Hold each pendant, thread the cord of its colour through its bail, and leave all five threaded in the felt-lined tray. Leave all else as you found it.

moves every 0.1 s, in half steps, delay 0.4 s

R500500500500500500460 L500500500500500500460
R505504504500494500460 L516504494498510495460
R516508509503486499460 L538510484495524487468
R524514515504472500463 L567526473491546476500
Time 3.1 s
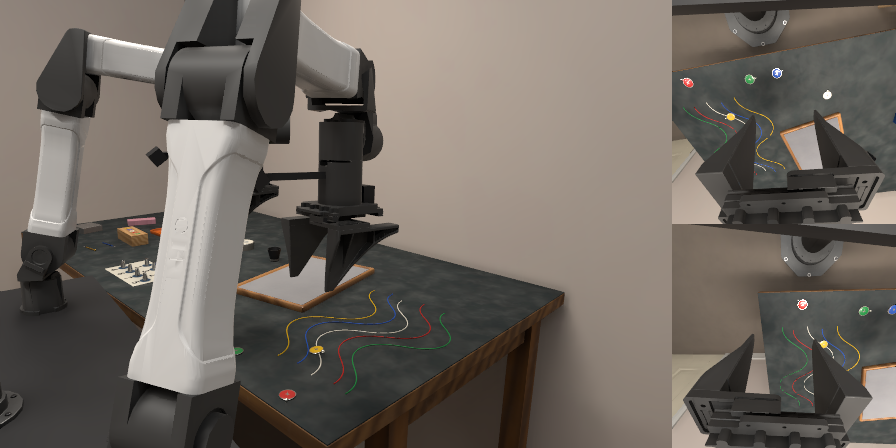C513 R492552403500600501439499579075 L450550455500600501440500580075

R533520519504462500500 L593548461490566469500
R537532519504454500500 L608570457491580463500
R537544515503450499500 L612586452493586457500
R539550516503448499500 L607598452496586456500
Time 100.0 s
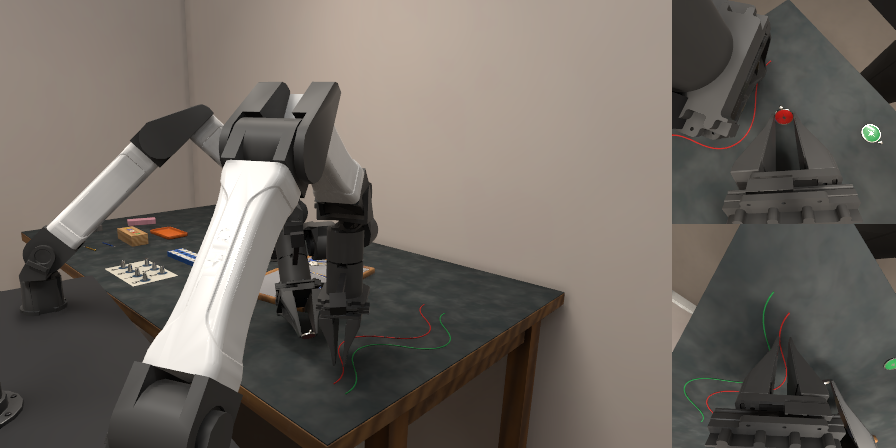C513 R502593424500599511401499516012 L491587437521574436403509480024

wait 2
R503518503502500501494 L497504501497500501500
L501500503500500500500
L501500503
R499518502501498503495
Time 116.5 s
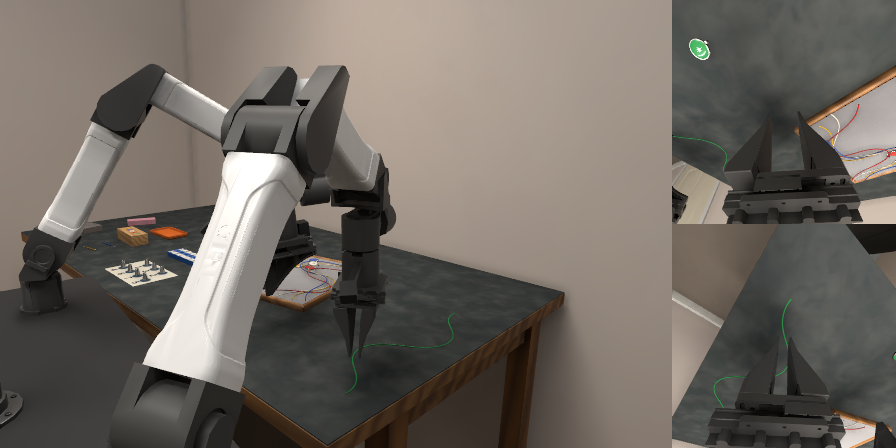C513 R508587420503600509403501522012 L471582466514599500478503597034

R500512487 L470530407504584502500
L474528427501566503500
L483518455499542502500
hold
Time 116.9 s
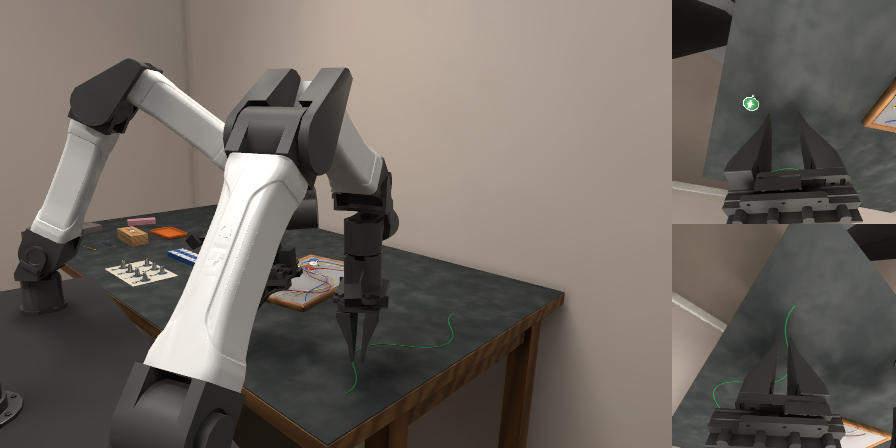C513 R509588418503600508402501522012 L465586447510599496537500593034

hold
hold
R504502495502500501500 L499508497498504499500
R508496501509500500500 L501514498
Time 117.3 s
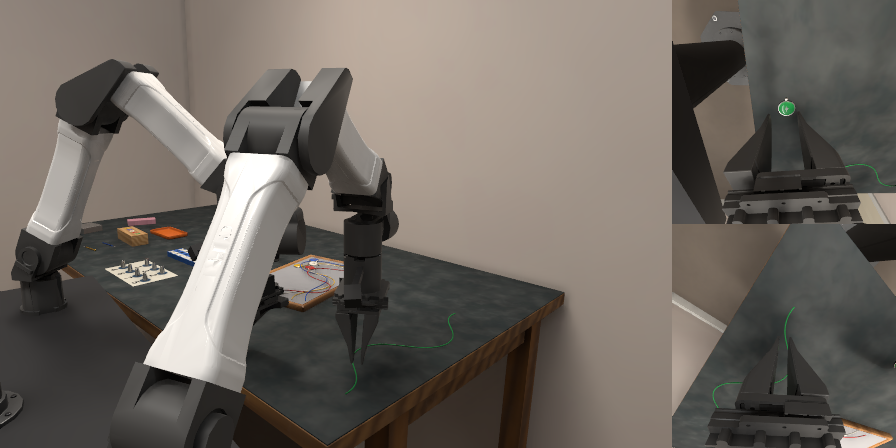C513 R509588418503600507402501522012 L461591436507600494567500574034

R507504503515500500500 L501522498496508500500
R505514502515500500500 L500528500496510500500
R502528501510500502500 L499534502
R500536500505500502500 L498538504498506504500
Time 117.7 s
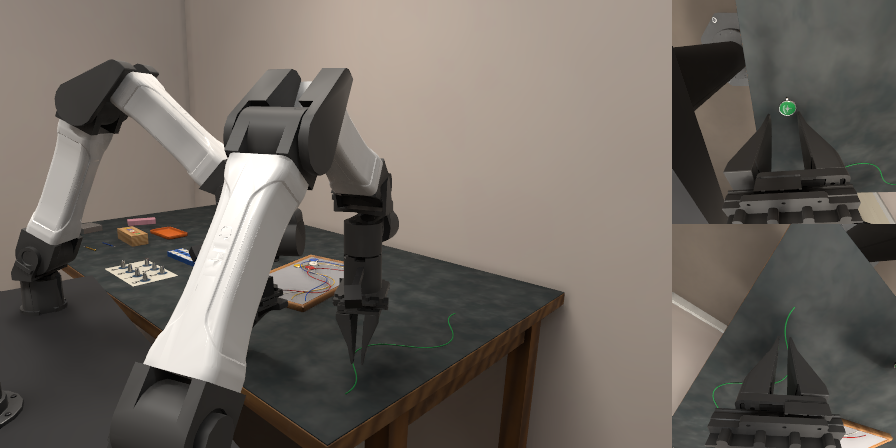C513 R509588418503600508402501522012 L461591436507600494568500573034

R499532502 L497532503
R500530500499500502500 L495526502
R498526495 L495518502
hold
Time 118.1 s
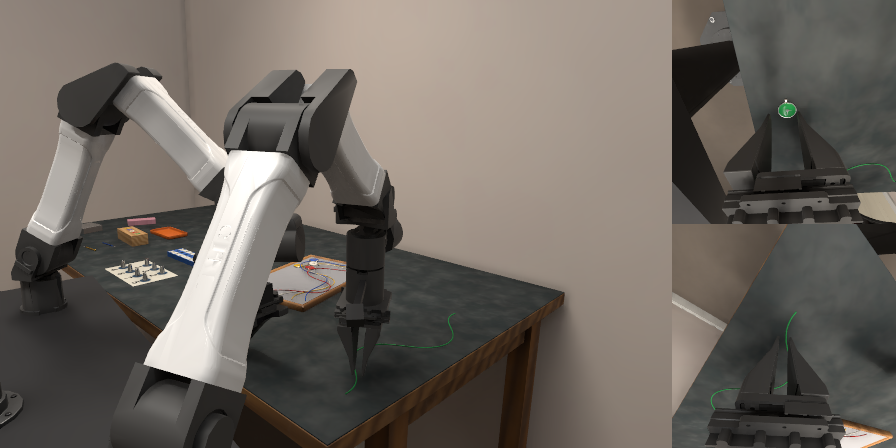C513 R509593418502599514403499522012 L462595435508599492572500570034

hold
hold
R498516495497500501494 L495518502499500502488
hold
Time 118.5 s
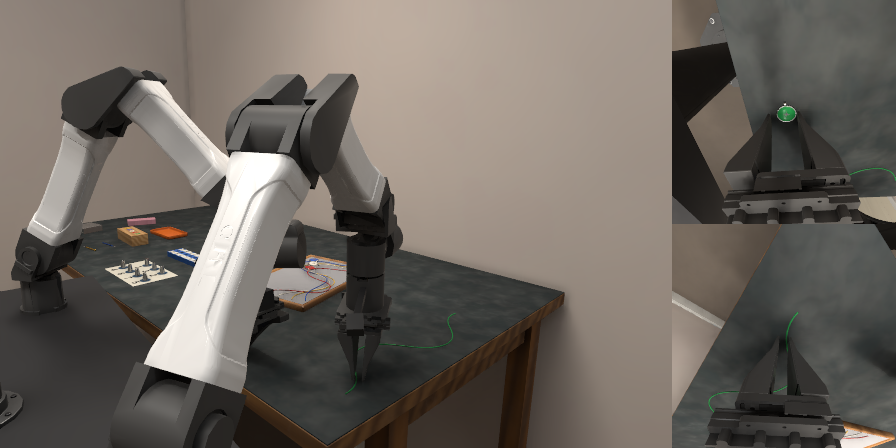C513 R509595418502599514402499522012 L463596435508599492572500569034

hold
hold
hold
hold
R498514495497500503495 L499506502497498501500
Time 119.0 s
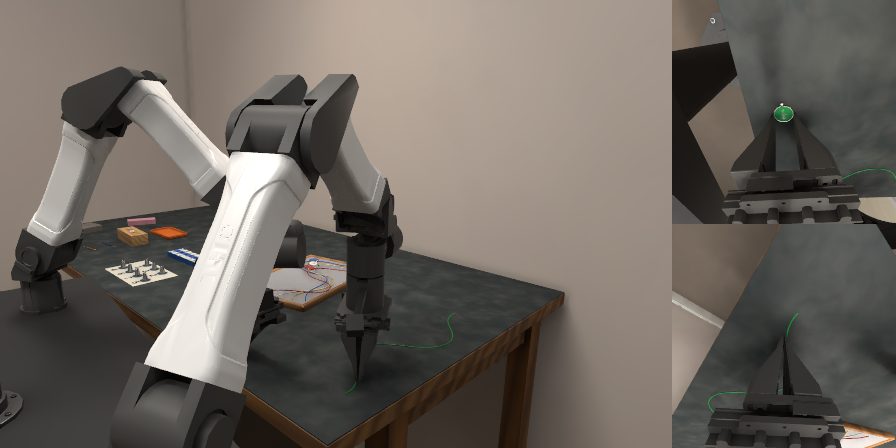C513 R509595418502599515402499522002 L462596435508599491572501569024

L507486499496492500500
R503496499501502503500 L518476495492474503500
R507466508506504501500 L532474493485450509500
R511450514510512502500 L549480489478430514500
R514444517516522509500 L555488490474418519500
R518452524520530514500 L552492491471412524500
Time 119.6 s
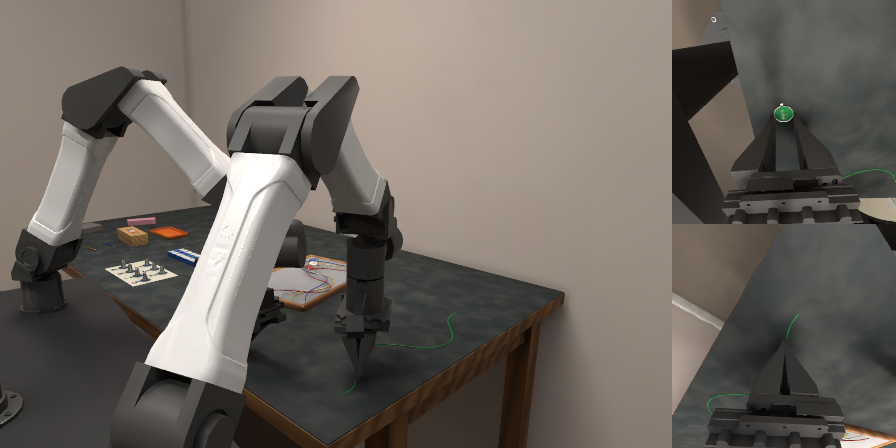C513 R509596418502599514403498522000 L462595435507599491570502571024

R520462524522536519500 L552494493472410527500
R517470521521538521500 L552496493473412530500
R514476517521540523500 L552498493472412531500
R512480517520540524500 L552498493473412536500
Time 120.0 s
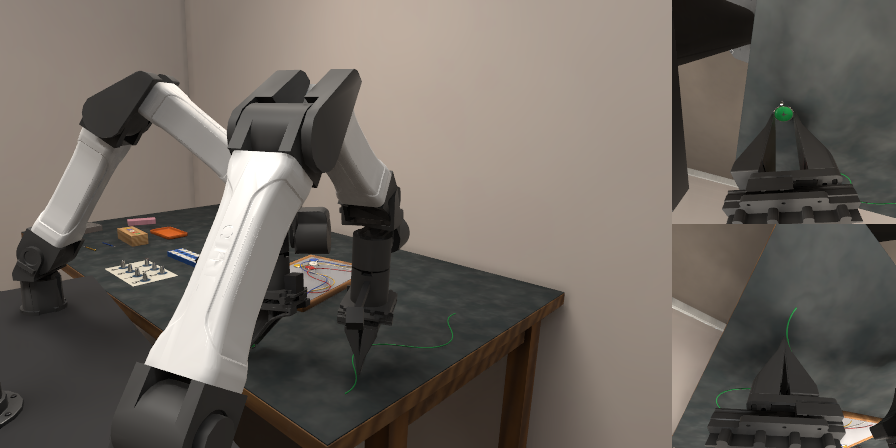C513 R510591419499598517405494530000 L470592434505598481536516592024

R511484514519540526500 L552498493472412538500
R510488511516538527500 L552498493471414540500
R510492511515538529500 L552498491470414541500
R510496511515538529500 L554498492471414544500
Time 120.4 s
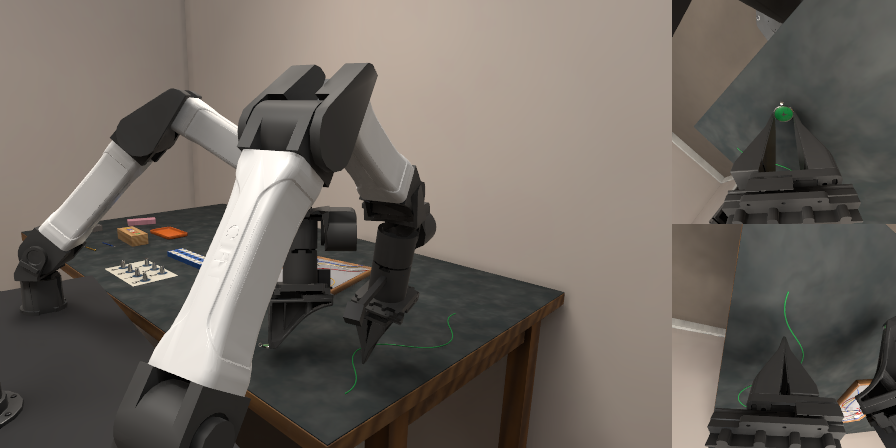C513 R513588421491596528415478548000 L479590432503594467482533593024

R508504510513538530500 L554500492470416546500
R507508508512536532500 L552502493469418548500
R508508510513536534500 L554506492469420549500
R507510510511534534500 L552506491469426548500
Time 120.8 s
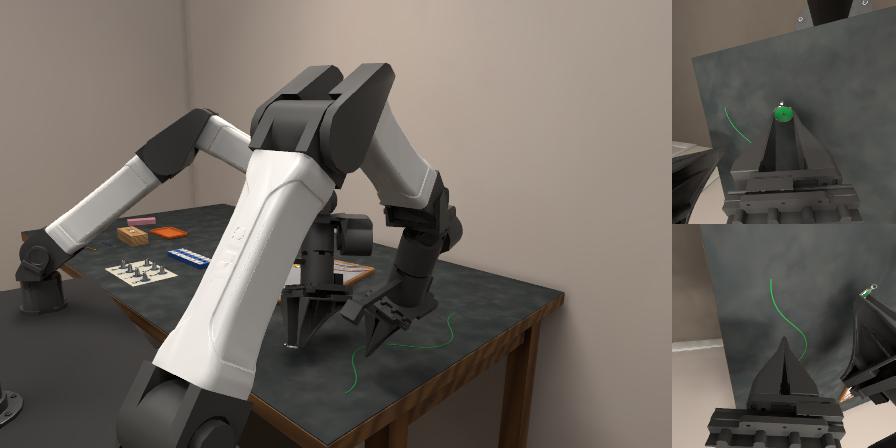C513 R515587423484590539433461563000 L488590430503588453432536564024

R505512509510530531500 L553504489473434545500
R503510508507524523500 L546502486478450534500
R502508510506514516500 L536502483486470520500
R501506507 L524502487491486509500
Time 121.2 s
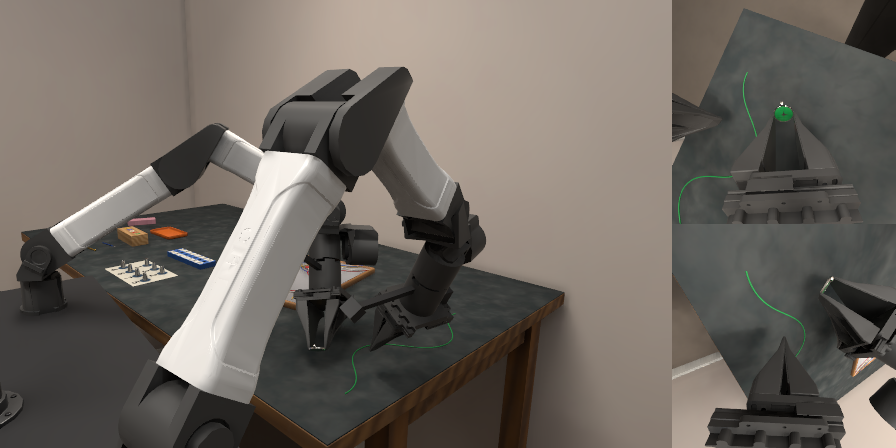C513 R517586426479583551455445571000 L497589429505580441404520519024

R500508504
hold
L502504490497500501500
hold
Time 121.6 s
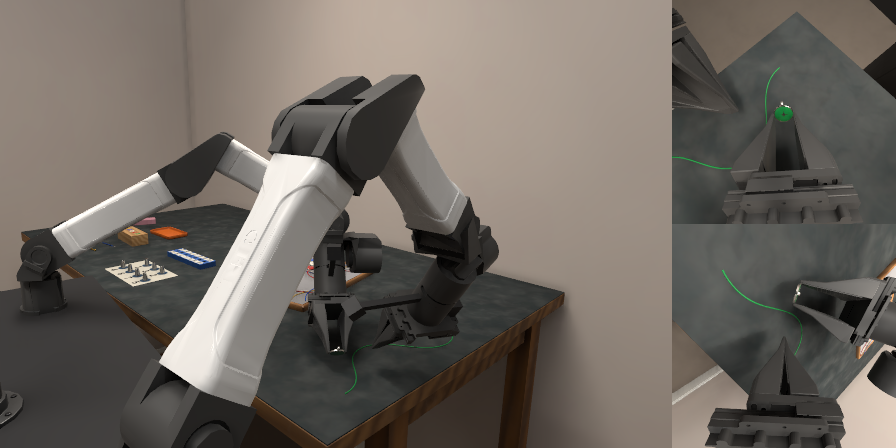C513 R517587428476578558471437572000 L504589426508575434400502490024

R503502503501502503500
hold
hold
R504496502500500500500 L493494506501500498500
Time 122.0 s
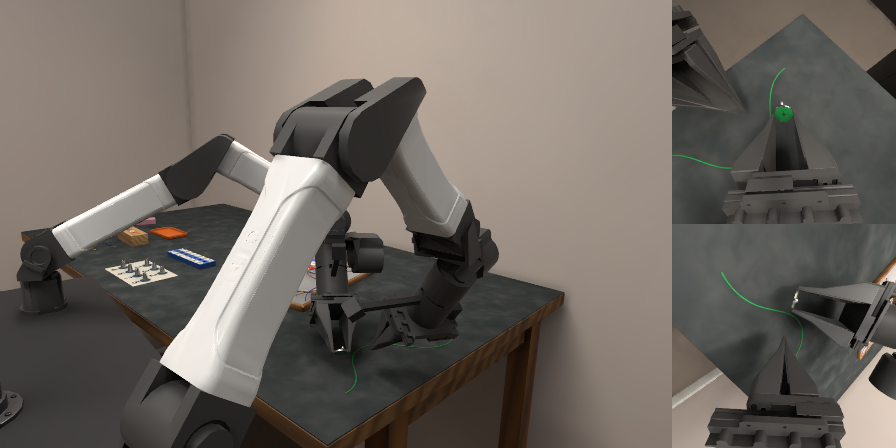C513 R517587428476578558471437572000 L504589426508575434401502490024

R506490501500500496512 L481484518503498497500
R506486501500496491500 L462482525504498495500
R505482498497488483500 L456482535505496494500
R498482490487470470500 L465484534505496494500
R488484483479450455500 L479488526
R477490478471434447500 L489492515502498495500
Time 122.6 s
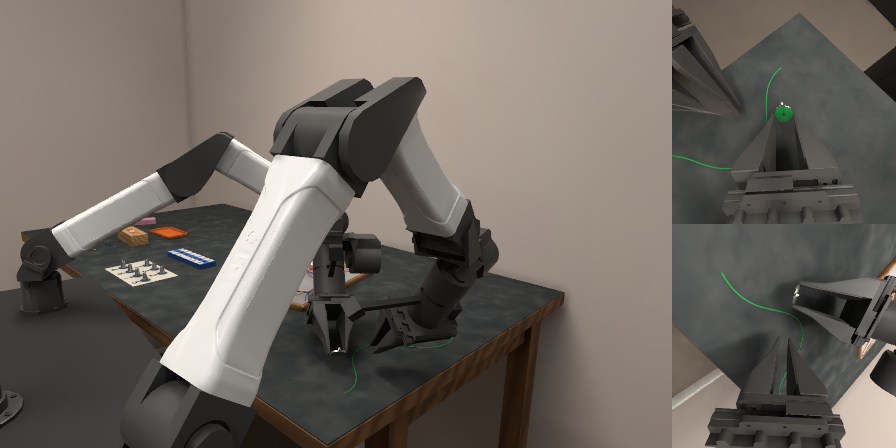C513 R517587428476578557471438573012 L502589427508575435401502489024

R473496472466426445500
R474502466463420446500 L498494505
R475508464461420449500
R480506471466430458500
